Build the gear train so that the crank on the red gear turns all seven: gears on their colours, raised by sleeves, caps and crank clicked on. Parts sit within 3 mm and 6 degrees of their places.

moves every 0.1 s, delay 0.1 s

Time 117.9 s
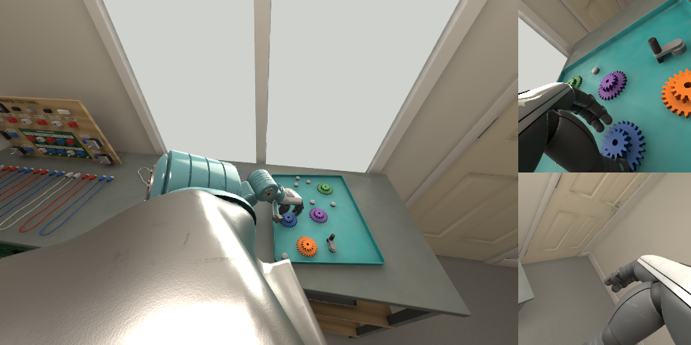C541 R605518235500600500595500532096t515488623i521606624m504606625e591510167 L530636344500600500412500452049t515485624i523422625m506422626e446605303 E571542

hold
L500502500
hold
Lt500494500i500505500m500506500
Lt500489500i500511500m500512500
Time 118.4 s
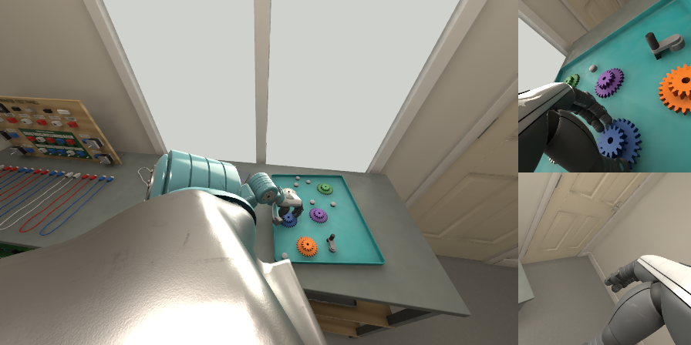C541 R605518235500600500595500532096t515488623i521606624m504606625e591510167 L530638344500600500412500452047t515484624i523422625m506423626e446605302 E571542

Lt500488500i500511500m500512500
Lt500499500i501500500m500501500
Lt501494499i500499500m500501499
Lt501488497i499502499m500503498
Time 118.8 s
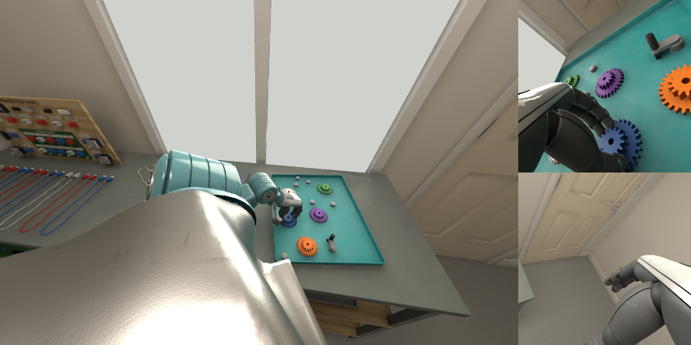C541 R605518235500600500595500532096t515488623i521606624m504606625e591510167 L530638344500600500412500452036t515480625i524428625m506429626e446605302 E571542

Lt501485497i499506499m500506498
Lt501487497m500506497
Lt500486497i499509498m500509497
Li499510498m500508498
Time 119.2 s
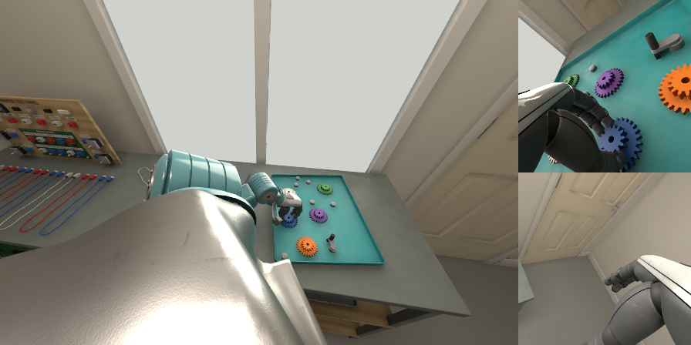C541 R605518235500600500595500532096t515488623i521606624m504606625e591510167 L530638344500600500412500452032t516476624i524428625m506430625e446605302 E571542

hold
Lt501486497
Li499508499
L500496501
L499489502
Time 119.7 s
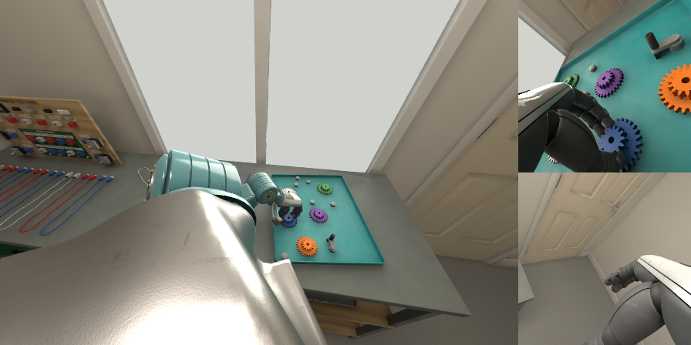C541 R605518235500600500595500532096t515488623i521606624m504606625e591510167 L530638344500600500412500452032t515476624i524429625m507431625e446605302 E571542

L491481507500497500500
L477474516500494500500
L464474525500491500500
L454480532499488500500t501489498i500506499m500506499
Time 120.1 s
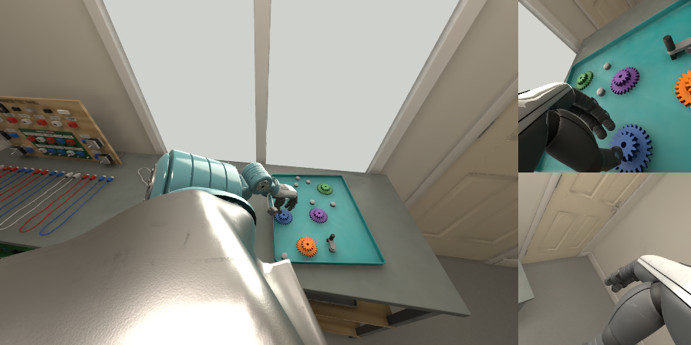C541 R605518235500600500595500532096t515488623i521606624m504606625e591510167 L521628350500600500416500446013t516465622i523436624m506437623e441602304 E571542

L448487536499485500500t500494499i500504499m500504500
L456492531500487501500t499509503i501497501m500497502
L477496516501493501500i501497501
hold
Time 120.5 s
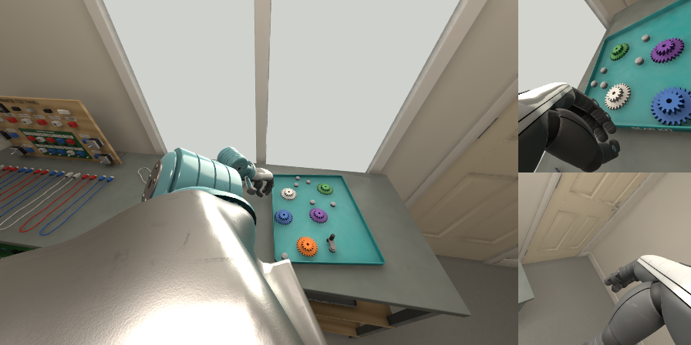C541 R605518235500600500595500532096t515488623i521606624m504606625e591510167 L505624361500600499426500433016t516467623i524436625m506437625e434597302 E571542

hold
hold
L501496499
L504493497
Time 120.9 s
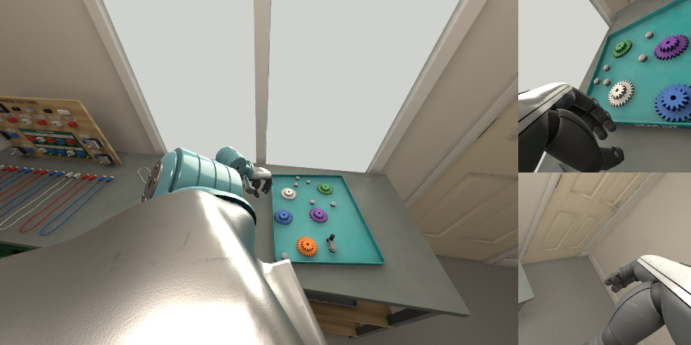C541 R605518235500600500595500532096t515488623i521606624m504606625e591510167 L505624361500600500426500432021t515471624i524435625m506435625e434597302 E571542

L512496491
L522503485t500503500i500497500m500497500
L531511479500499500500t500509500i500491500m500491500
L537517474t500513500i500486500m500487500
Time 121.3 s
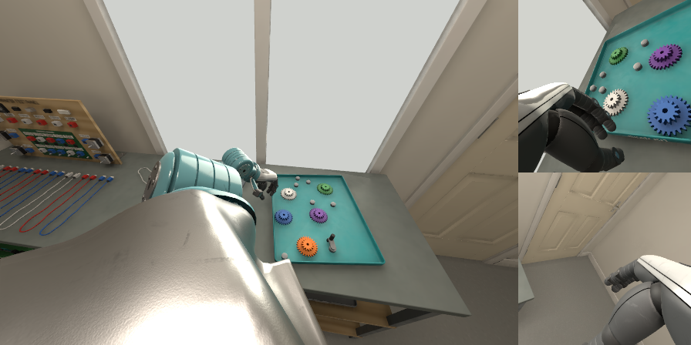C541 R605518235500600500595500532096t515488623i521606624m504606625e591510167 L513624356499600500427500432027t515474624i524432625m506432625e439600303 E571542

L536520475t500511500
L530520479m500494500
L518517487
L509512494
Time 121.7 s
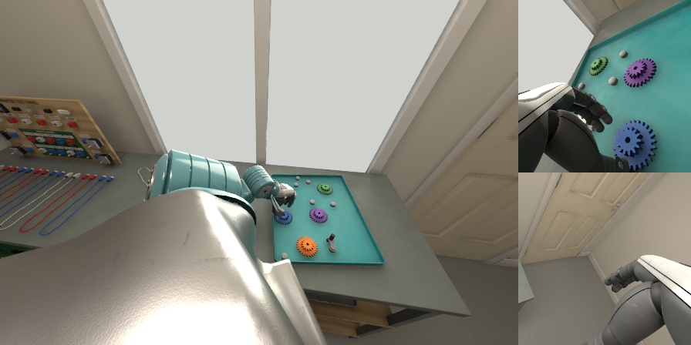C541 R605518235500600500595500532096t515488623i521606624m504606625e591510167 L526632347499600500427500432048t515485624i524421625m506422625e446606300 E571542

L503507498
hold
hold
hold
L500504500500499499500
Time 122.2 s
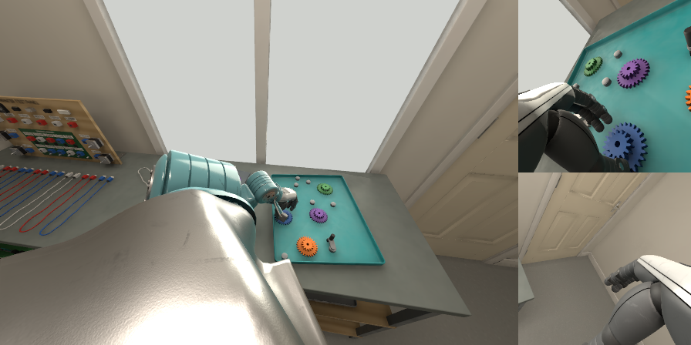C541 R605518235500600500595500532096t515488623i521606624m504606625e591510167 L526634347500600500427500432049t515485624i524421625m506421625e447607299 E571542

L500508499
L499510499
L499510500
hold
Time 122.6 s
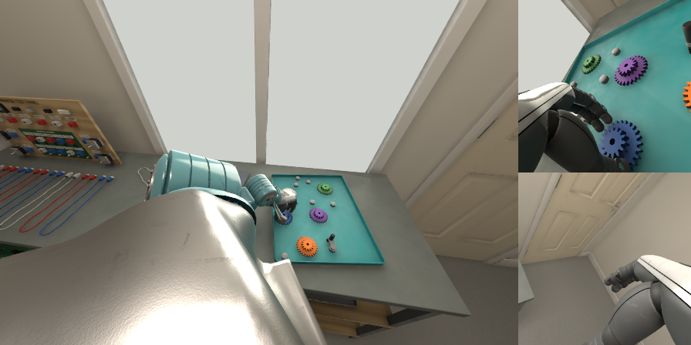C541 R605518235500600500595500532096t515488623i521606624m504606625e591510167 L526637346500600500427500431049t515485624i524421625m506421625e447607297 E571542

L500502500
hold
Lt500494500i500505500m500505500
Lt500488500i500511500m500511500
Lt500488500i500512500m500511500
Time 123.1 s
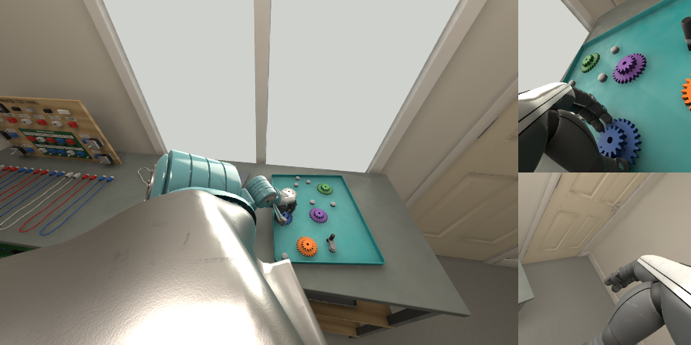C541 R605518235500600500595500532096t515488623i521606624m504606625e591510167 L526638346501600500427500431047t515484624i524422625m506422625e446607296 E571542

Lt500500499i500502500m500501500
Lt501492498
Lt501485497i499501499m500502499
Lt501484497i499504499m500504498
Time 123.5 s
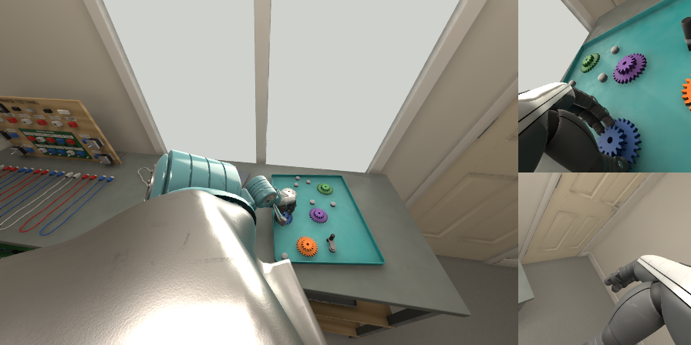C541 R605518235500600500595500532096t515488623i521606624m504606625e591510167 L526638346501600500427500431041t515483624i524427625m506427625e446607296 E571542

Li499505499m500505498
Lt500488498i499509499m500508498
hold
hold
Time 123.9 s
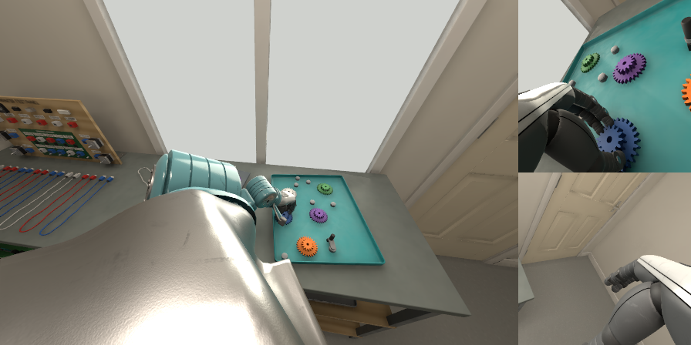C541 R605518235500600500595500532096t515488623i521606624m504606625e591510167 L526638346501600500427500431033t515477624i524428625m507428625e446607296 E571542

Lt501486497
hold
L500497500
L500491501
L500480501t501488498i499505499m499505499
